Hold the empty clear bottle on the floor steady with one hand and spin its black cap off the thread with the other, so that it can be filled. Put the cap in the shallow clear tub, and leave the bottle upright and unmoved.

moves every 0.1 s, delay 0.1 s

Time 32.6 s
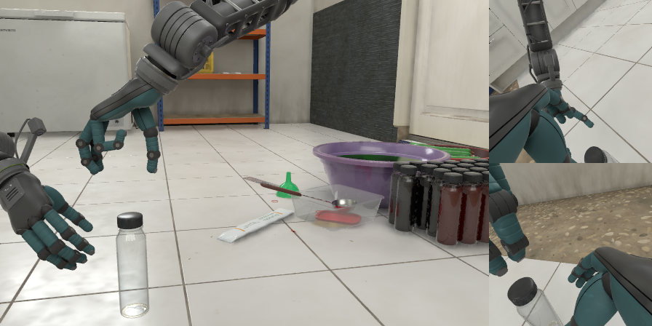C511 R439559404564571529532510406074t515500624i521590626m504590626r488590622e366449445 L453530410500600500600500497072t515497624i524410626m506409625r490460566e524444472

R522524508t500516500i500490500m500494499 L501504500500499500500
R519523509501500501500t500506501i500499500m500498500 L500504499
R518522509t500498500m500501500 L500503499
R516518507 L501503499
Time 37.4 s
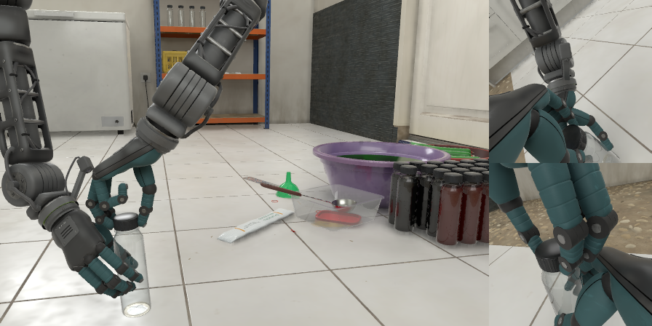C511 R454575410564572527532508406036t517520624i522571625m504572625r487566622e396455435 L453551407501600500600499499031t516477624i524432625m506431625r490460559e504445465

Rt497538486m500486495r501494498 L500499500500487500500t503464486i497519494
L500500500500484500500t504463485m500518492r500499498
L499500500500482500500r500499498e515505514
L499500499500481500500
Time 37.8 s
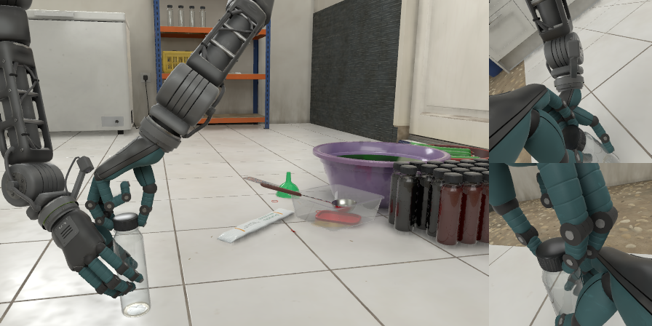C511 R454575410564572528532508406036t515521624i522570625m504572625r488567622e396455435 L453551407500600501598499519031t512476624i524432625m507429625r490458557e508447470

L500500499500480500500
L500500500499479500500t510463486m498520492r500499500
L500500501499479500500t512463486
L500500500500479500500t514463485
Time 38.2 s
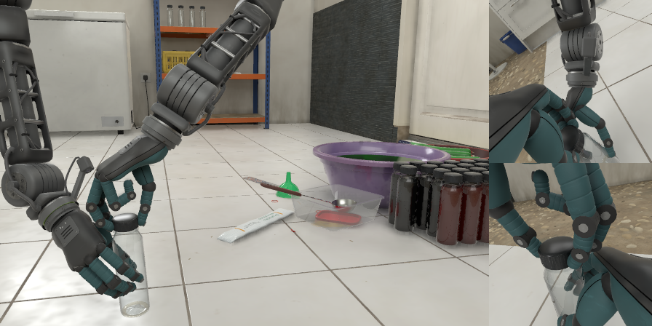C511 R454575410564572528533508406035t511521624i522570625m504573626r488568622e396455435 L453551407500600500589499545030t508476623i524433625m506429625r490457556e512449476

Rt504537487 L500500499500479500500
L500500498500479500500t516463485m500521492
Rt508537487i498481494m500485494 L500500499499480500500
L500500500500481499500t518463485
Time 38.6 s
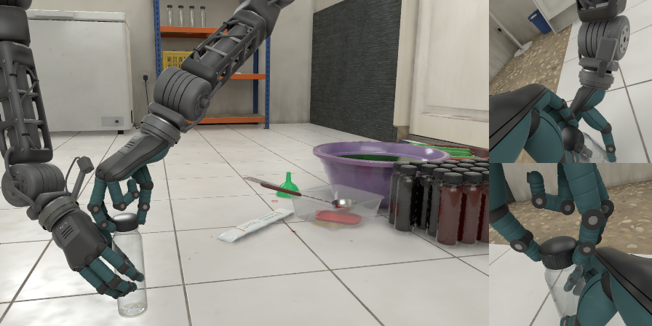C511 R454575410563572528533508406035t509521623i522569625m504573626r488569622e396455435 L453551407500600500574500567030t508476623i525433625m507429625r490457556e511451484

Rt509537487 L500500500500482499500
L500500500500483499500t518462484m498521491
L500500500500489500500t514462484i496519493
Rt507539486m500486495r500493498 Lt505463485i496522493m499518493
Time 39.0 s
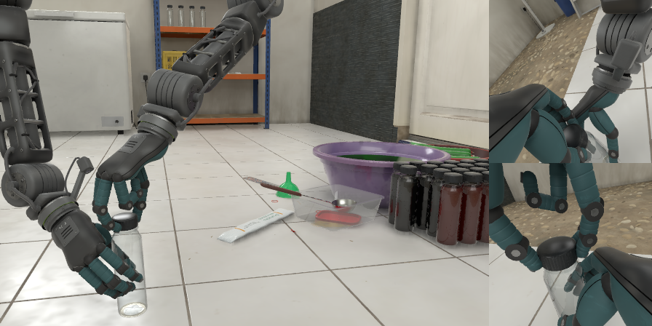C511 R453575410563572527533507406035t512520624i522568625m504571625r488568621e396455436 L453551407500600500559500581030t524476624i524430626m505432624r490457556e505454491

hold
Lt497464486i498523492m500515494
Rt508540485r501494499
Lt496465486e504499498
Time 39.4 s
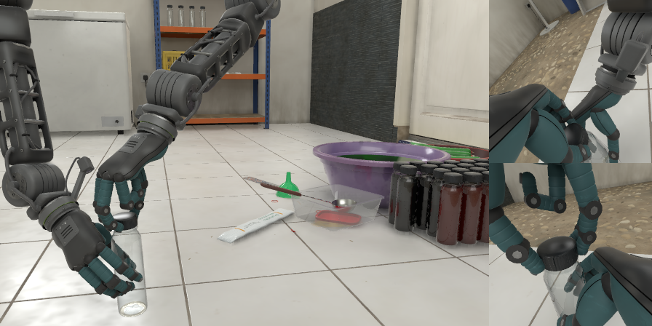C511 R454575410564572527532507405035t514520624i521568625m504571625r487567621e396455436 L453551407500600501558500581029t524476624i523430626m504432625r490457556e505454492

Le512497492
Lt496464486e518495486
Le519493484
L502501500t496465486m501516493e518493483
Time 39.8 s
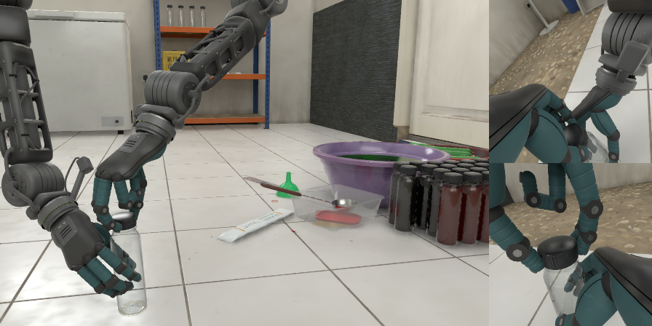C511 R453575410564572527532507405035t515519624i521568625m504571624r488566621e397455435 L453551407500600501558499581030t521476624i523430626m504432625r490457556e510452487

L501501500499500500500e517492482
Le516492481
Rm501488496 Lt498465486i498522493m501518493e513491481
Le511491481
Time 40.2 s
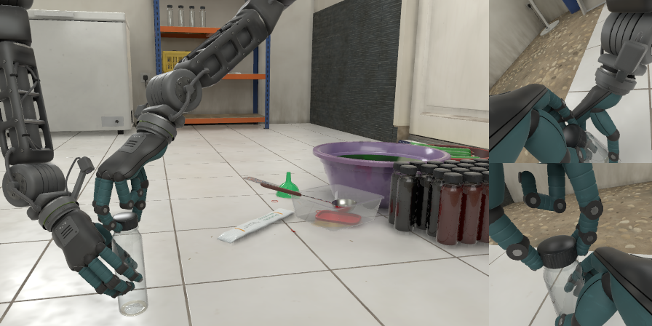C511 R453575410564572527532507405035t516519624i521568625m504571624r488566621e397455435 L453551407500600500558500581030t517476624i524430626m505430625r490457556e516449480

L501501500500498500500t499467487i498521493m501518493e507493486
L500501500500485500500t501471490i497518494m501516494e492506511
L498501501500471500500t502474492i497516495m500515494
L497501504500461500500t504476493i497514496e460520544
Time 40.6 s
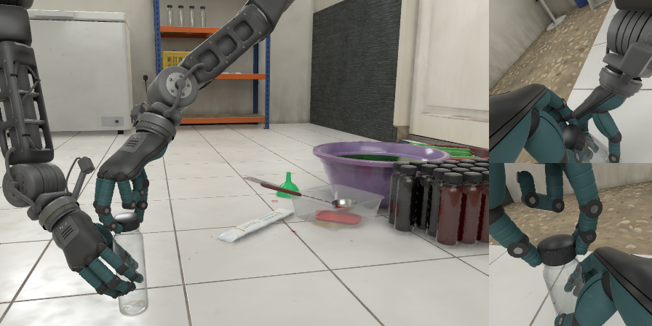C511 R454575409564572527532507405035t516520624i521568625m504571625r488566621e397455435 L453551406500600500542500591031t511476623i524432625m506429626r490457556e514450483

L498501504500457500500t506477493i498513496m499515494e454514537
L500501501499461499500t507475493e456508525
L502500499499469499500t507469490i498517495m500517494
L503500498499481499500t507465487i497519494m500519493
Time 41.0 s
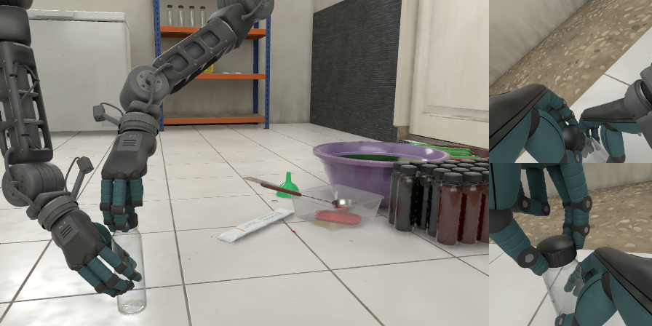C511 R453575410564572527532507406035t516520624i522568625m504571625r488566621e397455435 L452551407500600500492500600031t513476624i525432625m506429625r490457556e498454493

Lt507464486m500519492
Lt507466487
L500501503
hold
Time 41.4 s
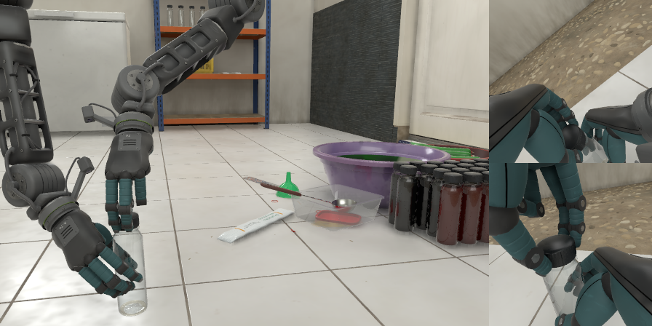C511 R454575410564572527532507406035t516520624i522568625m504571625r488566621e397455435 L453551407500600500485500599031t514476624i524431625m506429625r490457556e496454494

Lt506468488i497519494m500518493e505499496
L500501499e513498488
Lt506469489i497518494e519497482
Le520496480
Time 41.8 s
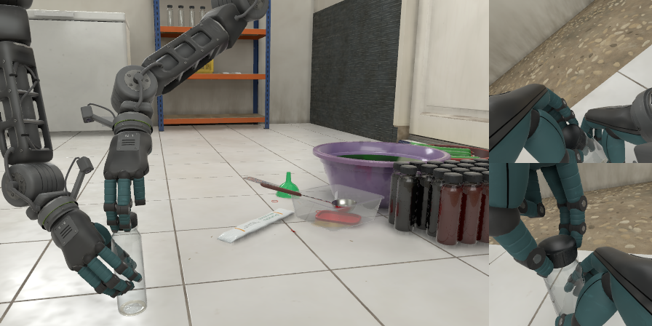C511 R453575410564572527532507405035t515520624i522568625m504571625r488566621e397455435 L453551407500600500485500599031t514476624i525431625m507429625r490457556e500454490

Lt506470490m499517494e518494479
L501500500e516492477
Le515491476
Lm500516494e513491475
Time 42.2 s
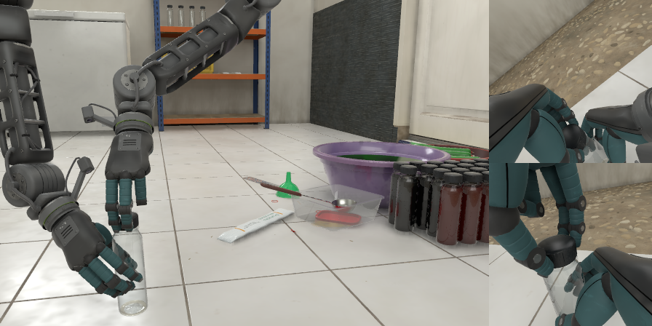C511 R453575410564572527532507406035t515520624i522568625m504571625r488566621e397455435 L453551407500600500485500599031t516476624i525431625m506430625r490457556e506451481

Le510490475
Le508489475
L500500500e505488474
Le504487474
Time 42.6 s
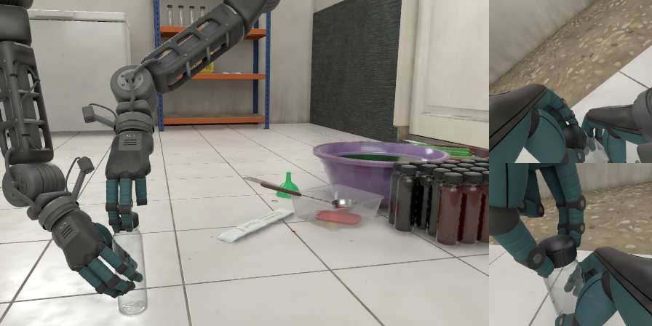C511 R454575410564572527532507406035t515520624i522568625m504571625r488566621e397455435 L453551407500600500485500599031t516476624i525431625m506430625r490457556e509448473

L501500499t502483496i498510497m500509497e501489479
Lt500498500i500501500m500501500e500494488
Lt500502500i500498500m500498500
Lt500504500i500496500m500496500
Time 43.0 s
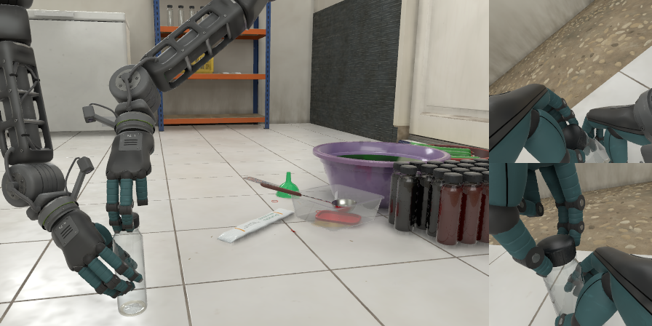C511 R454575410564572527532507406035t516520624i522569625m504571625r488566621e397455435 L453551407500600501485499599034t516478624i525429626m506428625r490457556e511443465

Lt500509500i499491500m500492500r500501502
Lt500509500i499489499m500490499r500501505
L499500499500507500500t499506500i499491499r500503506
Rt501537487i498482495m500489497r500495499 L500500499500519500500t499502500i499497500m500498500r500502506
